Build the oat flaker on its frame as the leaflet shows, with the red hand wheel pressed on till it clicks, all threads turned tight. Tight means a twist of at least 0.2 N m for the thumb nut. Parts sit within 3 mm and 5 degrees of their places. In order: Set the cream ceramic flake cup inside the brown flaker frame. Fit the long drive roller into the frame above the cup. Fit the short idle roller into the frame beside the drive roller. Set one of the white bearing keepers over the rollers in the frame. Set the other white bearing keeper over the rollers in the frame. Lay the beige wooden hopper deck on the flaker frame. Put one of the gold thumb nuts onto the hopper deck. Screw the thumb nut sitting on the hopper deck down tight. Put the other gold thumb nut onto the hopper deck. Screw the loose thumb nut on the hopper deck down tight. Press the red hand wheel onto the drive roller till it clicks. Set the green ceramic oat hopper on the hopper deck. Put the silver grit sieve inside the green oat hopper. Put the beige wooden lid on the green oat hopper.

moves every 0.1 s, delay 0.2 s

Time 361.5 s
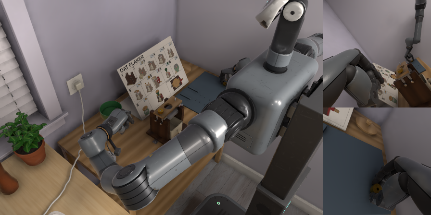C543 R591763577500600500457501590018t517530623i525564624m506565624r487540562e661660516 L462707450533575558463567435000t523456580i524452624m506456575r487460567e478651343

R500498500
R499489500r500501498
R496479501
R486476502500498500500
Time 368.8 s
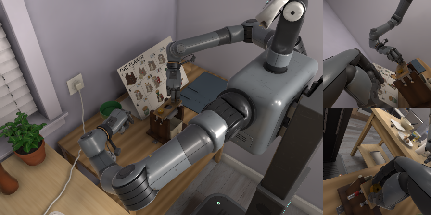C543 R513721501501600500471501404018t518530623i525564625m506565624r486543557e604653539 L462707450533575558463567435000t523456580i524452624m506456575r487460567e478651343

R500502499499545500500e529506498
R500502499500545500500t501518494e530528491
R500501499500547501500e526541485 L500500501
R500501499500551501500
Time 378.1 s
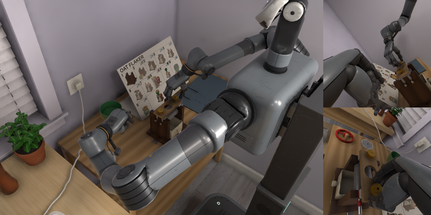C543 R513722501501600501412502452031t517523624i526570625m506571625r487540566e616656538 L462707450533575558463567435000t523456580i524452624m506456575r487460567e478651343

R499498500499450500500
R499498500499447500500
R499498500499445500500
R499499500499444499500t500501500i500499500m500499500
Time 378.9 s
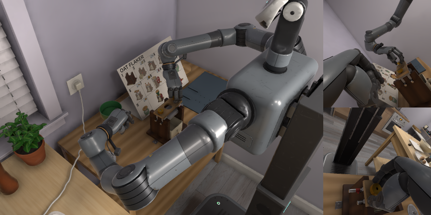C543 R512721502500600499546499411026t517526624i525568625m506567625r487540566e581656532 L462707450533575558463567435000t523456580i524452624m506456575r487460567e478651343

Rt501513496i499492498m500493497r500500499 L501499501
Rt503528489i499485495m500486494r500500497
R501500501500515500500t504536484i499481493m500483491
R501500500500537500500t504533486i499483494m500484492r500500497
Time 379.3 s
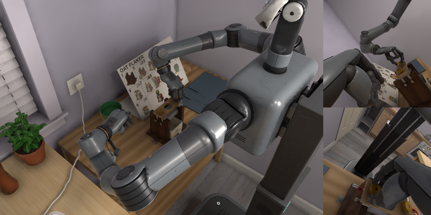C543 R512721502501600499568499427019t517529623i525565625m506565625r487541566e577655530 L462707449533575558463567435000t523456580i524452624m506456575r487460567e478651343

R502499500500550500500t504529488m500484493r500500497e541502516
R502499500500554500500t504524491i499487496m500487495
R501500500500555500500t505522493i499489497m500488496r500500497
R500500499500555500500t505520494i499490497m500489496e549495510 L500500499
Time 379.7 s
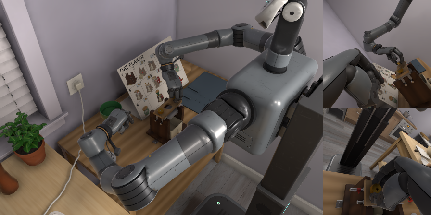C543 R513721502501600500519499402017t515530623i525564624m506564624r487541562e592656536 L462707450533575558463567435000t523456580i524452624m506456575r487460567e478651343

R500500499500553501500t504517495i499491497m500490496r500501497
R501501500500549501500t503513496i499492498m500492497
R501501499500547500500t502509497i500494498m500494498r500501498e533502499
R500501499500546500500t502510498r500501498e531525491
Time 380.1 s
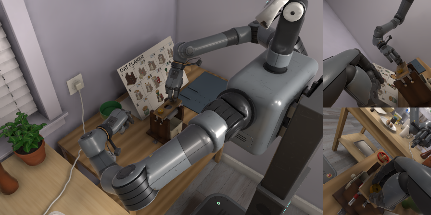C543 R513721501501600500442501418018t516530623i525565625m506564625r487541559e611654539 L462707449533574558463567435000t523456580i524452624m506456575r487460567e478651343

R500501499500547501500t502514496i499492498m500492497e527541484
R501501499501551501500t503521493i499490497m500490496 L501500501
R500501499501554500500t503522493i499489497m500489496
R499501500501555500500t504520494
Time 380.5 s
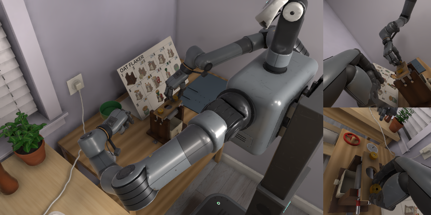C543 R513721501502600499403501475019t516529623i525564625m506564625r486542556e621668533 L462707450533575558463567435000t523456580i524452624m506456575r487460567e478651343

R499501500501555500500
R499501500501556500500t503519494i499490497m500490496e468538473
R499501500501553500500t503517495i499491498m500492497r500501500e461528476
R499500500501534500500t502515496i499492498 L499500500
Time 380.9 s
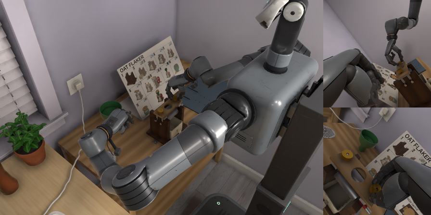C543 R512721501501600499416502554018t517530623i525564625m506564624r486542556e614686523 L462707450533575558463567435000t523456580i524452624m506456575r487460567e478651343

R500500499501514499500t502514496i499493498m500493497
Rt503513497i500494498m500494498
Rt503510497i500496498m500495498
Rt502506499i500497499m500497499
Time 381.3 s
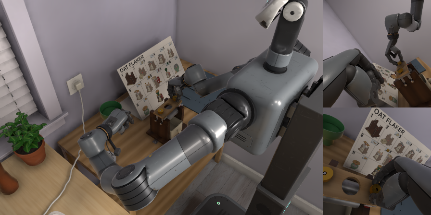C543 R512721501501600499445501583018t516529623i525564625m506564625r486543556e607690518 L462707450533575558463567435000t523456580i524452624m506456575r487460567e478651343

Rt500502500i500499500m500499500
Rt499500500i500499500m500500499
Rt499499500i500501500m500501500
Rt500498500i500501500m500501500
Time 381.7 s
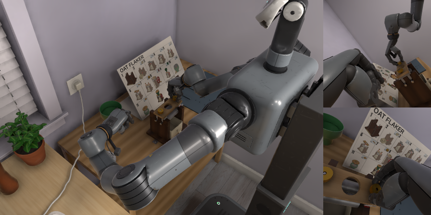C543 R512721501502600499445501583022t516527624i525566625m506566625r486543556e606690518 L462707450533575558463567435000t523456580i524452624m506456575r487460567e478651343

Rt500498500i500502500m500502500
Rt500495500i500505500m500505500r500499501
Rt500497500m500505500r500499505
Ri500503500m500503500r500497506
R500500501r500498507
Rr500499505
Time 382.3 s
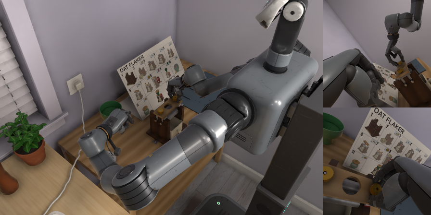C543 R512721501502600499445502583031t516524624i526571625m506571625r487542559e606690518 L462707450533575558463567435000t523456580i524452624m506456575r487460567e478651343

Rr500500504
R501500500500497500500
R501500500500479500500
R501500500500458500500e531473525
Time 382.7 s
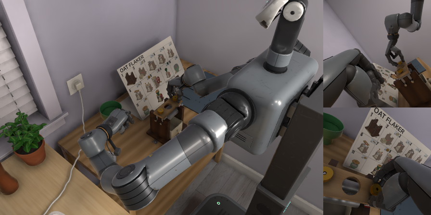C543 R512721501502600499444502583031t516523624i526571625m506571625r487540566e607690519 L462707450533575558463567435000t523456580i524452624m506456575r487460567e478651343

R502500501499448500500
R502499501499445501500
R501499500499444501500
R500499500499445500500
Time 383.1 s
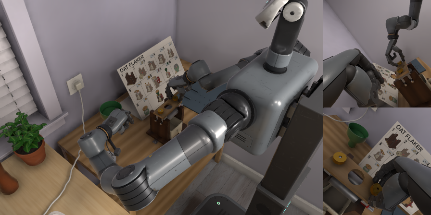C543 R513722501502600500407502536031t516523624i526571625m506571625r487540566e620676529 L462707450533575558463567435000t523456580i524452624m506456575r487460567e478651343

R499499501499448500500
R499499502499452501500
R500498502499454501500
R500498501499453500500
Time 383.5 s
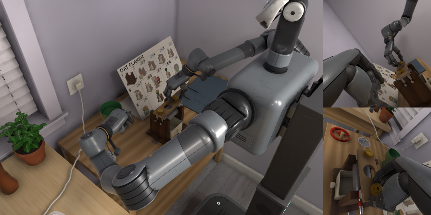C543 R513722501502600501409502458031t516523624i526571625m506571625r487540566e618659537 L462707450533575558463567435000t523456580i524452624m506456575r487460567e478651343

R500498500499451500500
R499498500499448500500
R498498500499446500500
R498498499499445499500
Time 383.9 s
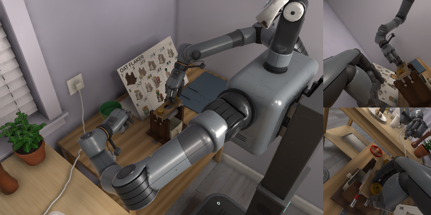C543 R513721502500600501458501409031t516523624i526571625m506571625r487540566e603657538 L462707450533575558463567435000t523456580i524452624m506456575r487460567e478651343

R499499499500444499500t501504500i500495500m500496500
R499499500500444499500t501505500i499494500m500495500e451495484
R499499500500451499500t500505500i499494500m500495500
R500499500500472499500t500501500i500498500m500499500
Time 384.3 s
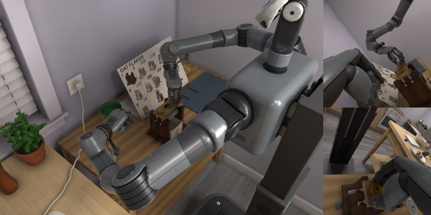C543 R512721502500600499538499408027t517525624i525569625m506569625r487540566e583657532 L462707450533575558463567435000t523456580i524452624m506456575r487460567e478651343

Rt501514496i499492497m500493497r500500499
R501500501500499500500t503528489i499485495m500487494r500500497
R501500501500506500500t504534484i499482493m500484492
R501499500501527500500t505534484i499482493m500484492r500500497 L501500500
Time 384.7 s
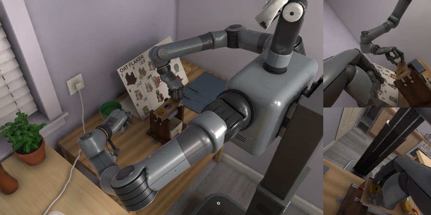C543 R512721502501600499568499426020t517529623i525565625m506565624r487540566e577656530 L462707449533575558463567435000t523456580i524452624m506456575r487460567e478651343

R501499499501546500500t505534484i498481493m500482492r500500497e536501515 L501500500
R502499499500554500500t505533485
R502499499500555501500t505531487i499482494m500484494r500500497
R501500499500554501500t505528489i499485495m500486495e549497511 L500500499
